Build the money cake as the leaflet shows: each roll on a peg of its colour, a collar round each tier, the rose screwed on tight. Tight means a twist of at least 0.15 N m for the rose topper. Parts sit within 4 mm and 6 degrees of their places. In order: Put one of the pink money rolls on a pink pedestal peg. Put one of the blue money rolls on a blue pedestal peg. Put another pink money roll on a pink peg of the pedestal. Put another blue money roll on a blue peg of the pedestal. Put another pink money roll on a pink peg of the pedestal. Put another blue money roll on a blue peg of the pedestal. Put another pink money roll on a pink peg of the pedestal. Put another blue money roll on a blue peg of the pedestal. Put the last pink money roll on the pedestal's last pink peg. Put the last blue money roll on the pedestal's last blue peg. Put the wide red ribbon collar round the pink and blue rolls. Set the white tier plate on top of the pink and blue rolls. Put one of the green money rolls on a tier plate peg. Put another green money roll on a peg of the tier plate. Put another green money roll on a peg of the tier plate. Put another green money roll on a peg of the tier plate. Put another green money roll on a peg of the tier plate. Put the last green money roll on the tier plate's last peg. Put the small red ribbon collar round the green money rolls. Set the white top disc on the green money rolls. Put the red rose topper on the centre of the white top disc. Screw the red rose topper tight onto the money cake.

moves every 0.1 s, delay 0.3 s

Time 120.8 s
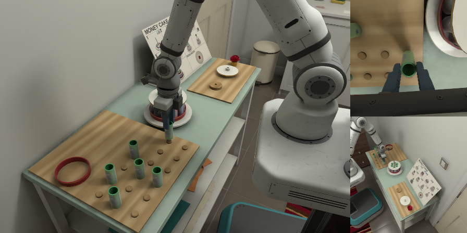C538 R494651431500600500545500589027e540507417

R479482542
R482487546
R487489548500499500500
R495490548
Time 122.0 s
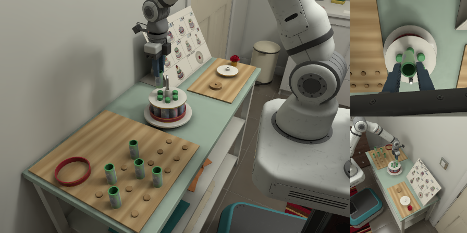C538 R485627476500600500544500590027e550506433

R501508499
R500515499
R500519500
R501518500
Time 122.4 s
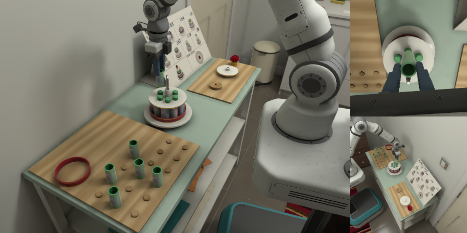C538 R485628476500600500544500590027e550506433

R502516499
R502512499
hold
R501502500
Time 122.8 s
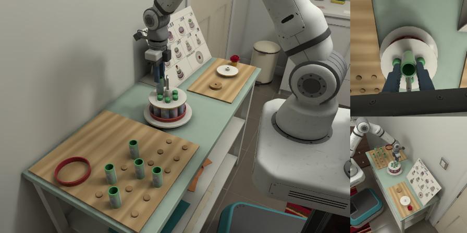C538 R485635476500600500544500590027e547509436

hold
hold
R501501500500500500517
hold
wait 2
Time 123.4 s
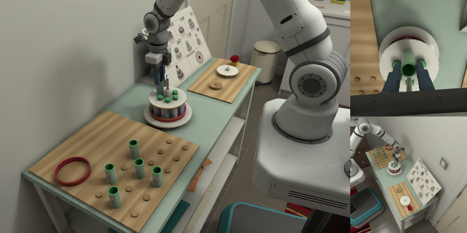C538 R485637476500600500544500590027e545510436

hold
hold
R502493500
R501479499
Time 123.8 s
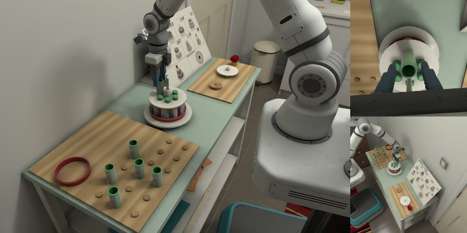C538 R485638476500600500544500590044e545511436

R499475492500495501500
R496484480500488501500
R492497470500483500500
R491507467500481500500
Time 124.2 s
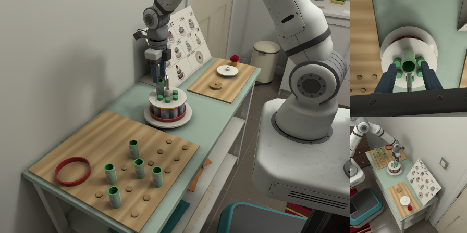C538 R485632475500600500543500590044e547509435

R491512466500481500500
R491513466500482500500
R491514466500482500500
R492514466499481500500
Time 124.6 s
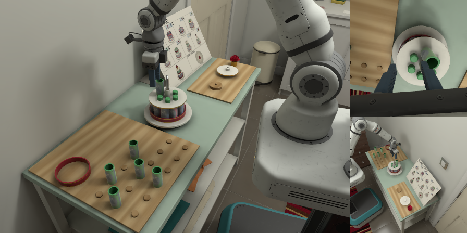C538 R481632463500600500519500598044e547506429

R492513466499481500500
R491513466500482500500
R491514466500482500500
R491514466500481501500
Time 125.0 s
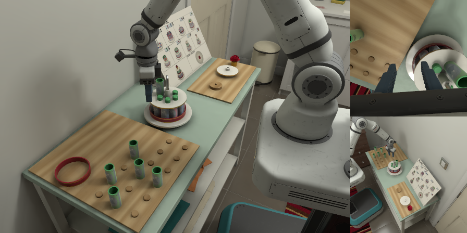C538 R477637448500600500491500600044e542508423

R491513466500481501500
R491513466499481500500
R491513466499482500500
R491513466500482500500
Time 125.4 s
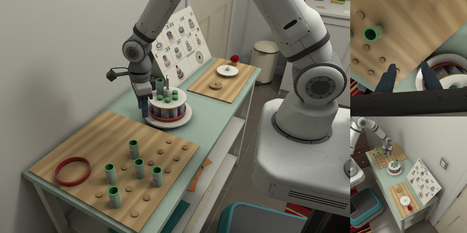C538 R472643433500600501464499593044e537510417

R492512468500484500500
R493511472500488501500
R495508480500493501500
hold
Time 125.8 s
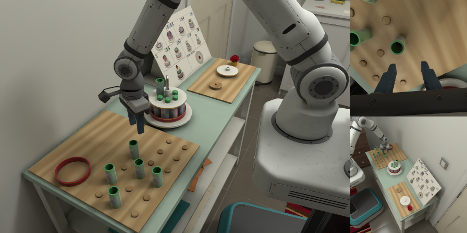C538 R468649419500600500440500580044e531514410

R501501498
hold
hold
R501509500
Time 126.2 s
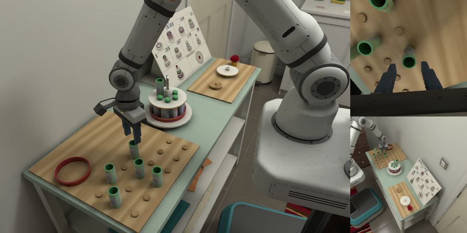C538 R466652412500600500433499574044e528516406

R501517501
R501519501
R501515500
R502508500
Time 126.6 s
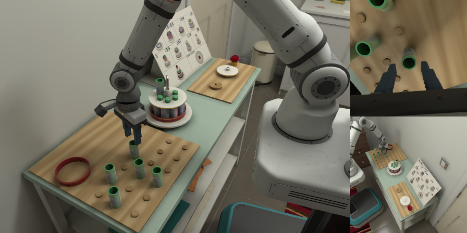C538 R466654412500600500433500574044e527517406

hold
hold
hold
R501500499500500500481
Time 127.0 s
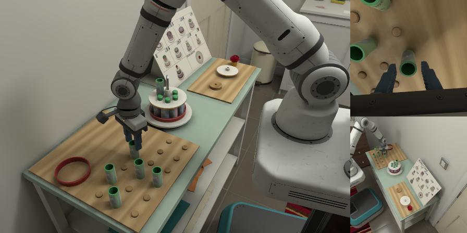C538 R466659412500600500433500574044e523521406

hold
hold
hold
hold
hold
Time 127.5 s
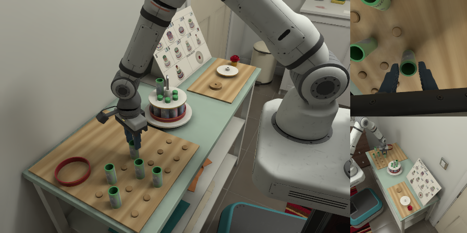C538 R466659412500600500433500574030e523521406

R501498500
R501487500
R502473501
R503461507
R504457516
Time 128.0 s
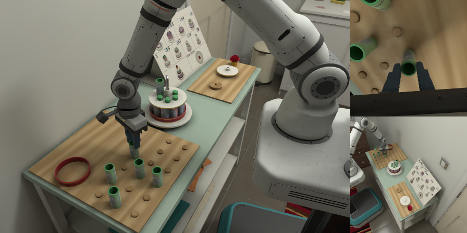C538 R466659412500600500433500574027e524520406

R505462529
R507470541500499500500
R508476547
R508479549
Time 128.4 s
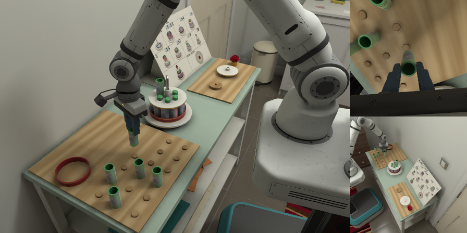C538 R467644416499600500433499574027e533512407

R508480549
R508480550
R509480550
R509480550
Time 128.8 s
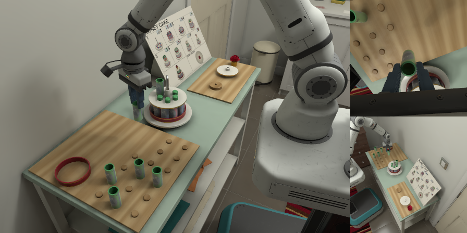C538 R469632435499600500432500574027e541507416

R509480549
R511480549
R519480545
R528481539
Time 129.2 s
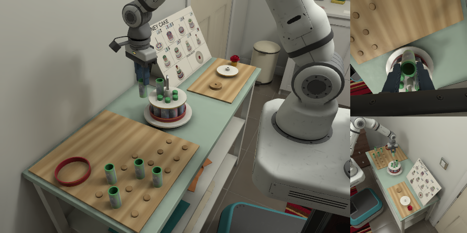C538 R472623457499600500432500574027e546505424

R537488525500499500500
R541498512
R531509505
R517517502
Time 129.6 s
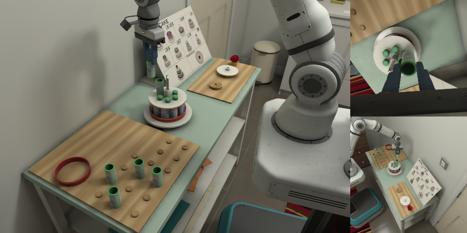C538 R480615477499600500432500574027e552504431

R507515500
hold
hold
hold
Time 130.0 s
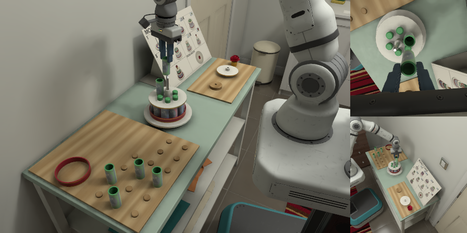C538 R492617480499600500432500573027e558502432

R501509500
R502518500
R502525500
R502528500
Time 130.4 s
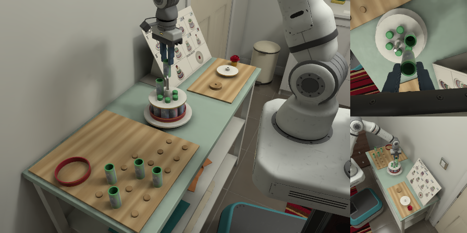C538 R493619480500600500432500573027e558502432

R502527500
R501523500
R501519500
R502514500
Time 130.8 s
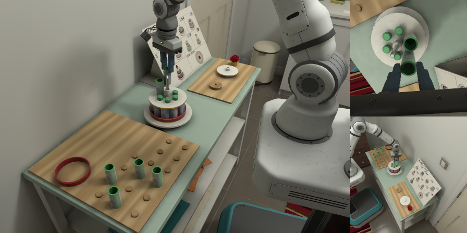C538 R493629481500600500432500573027e553505435

R502508499
hold
hold
hold
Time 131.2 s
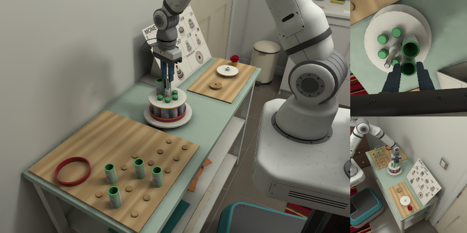C538 R493637481500600500432500573027e549509439

R502501500500500500517
hold
hold
hold
R501492500
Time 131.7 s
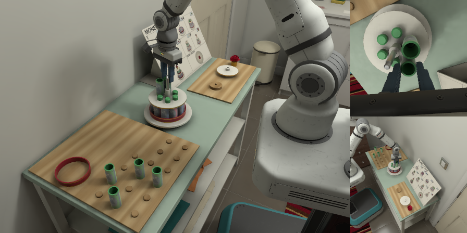C538 R493638481500600500432500573030e549509439

R501478499
R509469494500504500500
R521468486500509500500
R530479477500513500500
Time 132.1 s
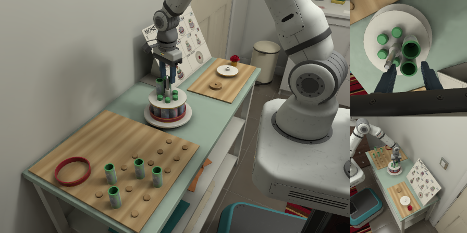C538 R493637481500600500432500573044e550509438

R534495468500515500500
R526508460500515500500
R509513453500514500500
R494516450499514500500
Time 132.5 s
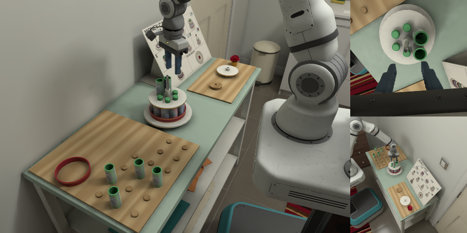C538 R500625475500600501441499581044e560500430

R484517451499515500500
R479517453499515500500
R477516452500514500500
R477516452500514500500
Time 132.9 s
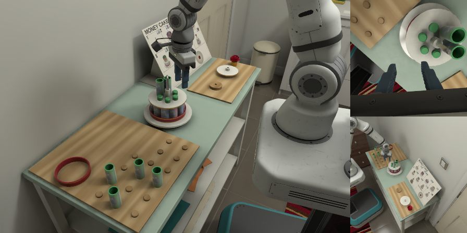C538 R505629456500600501460499592044e562497422

R477517452499515500500
R477517452499515500500
R476517452500515501500
R476517452500515501500
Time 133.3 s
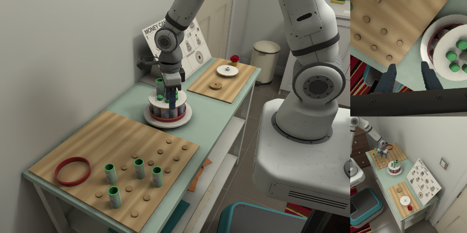C538 R495636435500600501481499598044e552500415

R476517452500514500500
R477516454499514500500
R479515457499513501500
R482514462500511501500
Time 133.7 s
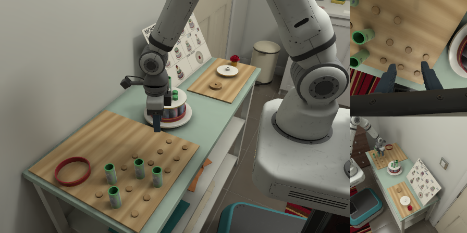C538 R485643415500600501504499600044e542505407

R485511469500507500500
R491507480
R497503491
hold
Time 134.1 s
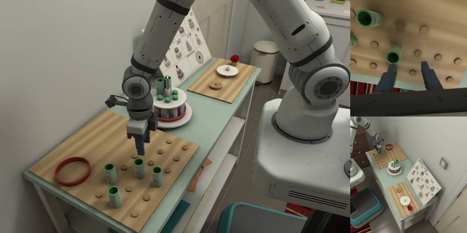C538 R476650396500600501523499597044e533511397

hold
hold
R501509500
R501518500
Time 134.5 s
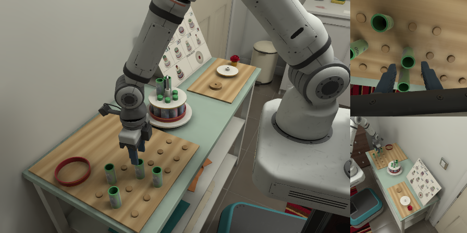C538 R473652391500600500525500597044e530514394

R501520500
R501515500
R502508499
hold
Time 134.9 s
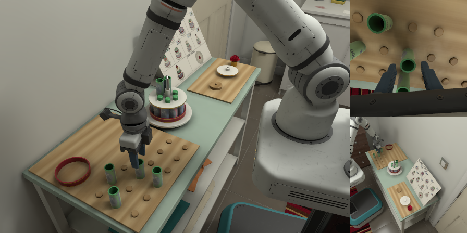C538 R473656391500600500525500597044e528516394

hold
hold
R501500500500500501480
hold
hold
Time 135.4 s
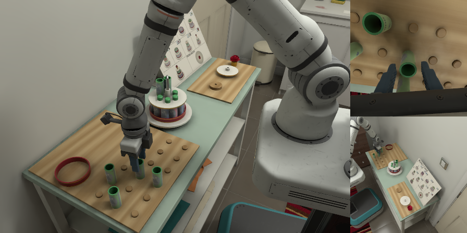C538 R473659391500600500525500597044e525518394

hold
hold
hold
R502494499
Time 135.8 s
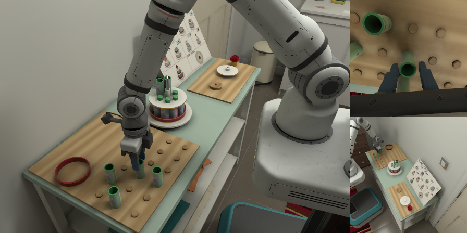C538 R473659391499600500525500597031e526518394

R502481500
R503468503
R506460509
R511462520
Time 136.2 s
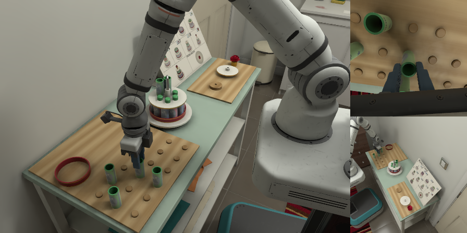C538 R473657391500600500525500597026e526517394

R517471532
R522479540
R524485543
R524487544
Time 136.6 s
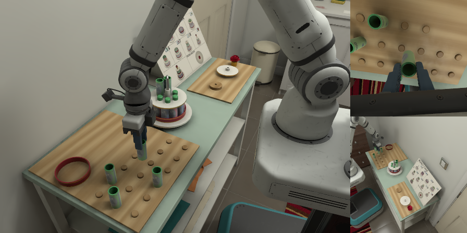C538 R476641398499600500525500597026e537508397

R524488545
R524487545
R525487545
R525488545
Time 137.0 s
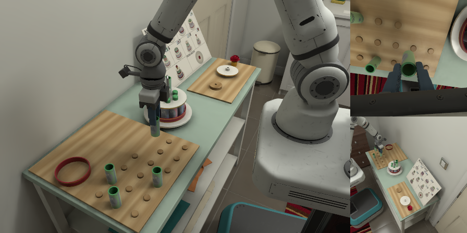C538 R486634417499600500525501597026e548501406

R524488545
R524487545
R524487546
R522488547
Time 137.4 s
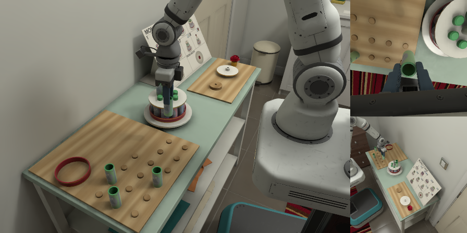C538 R496629436499600500525501597026e557497413

R518488548
R508489547
R497490544
R489493537500499499500
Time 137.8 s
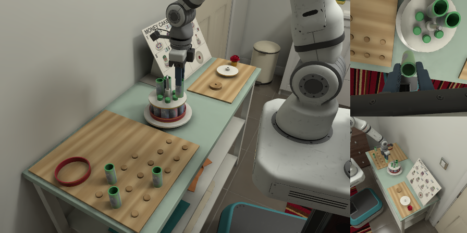C538 R505623456499600500525500597026e565495419

R486496528
R489498517
hold
R500499501
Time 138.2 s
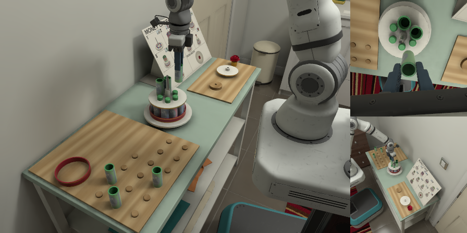C538 R503619474500600499524501597026e565497426

hold
R501500500
R501505500
R501513500
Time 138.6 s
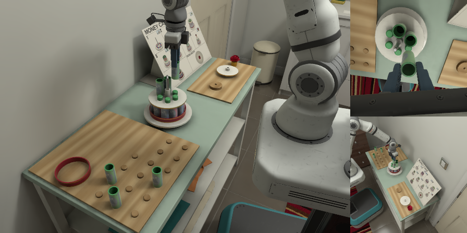C538 R500619476500600500524500597026e562499429

R500521500
R500527500
R501528500
R502526499
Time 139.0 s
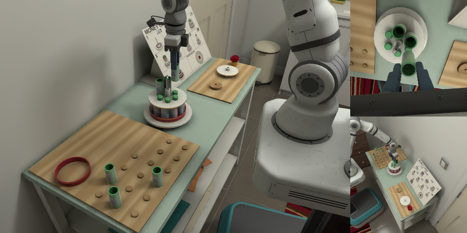C538 R500622477500600500524500597026e561500430

R502521499
R502516500
R502511500
hold
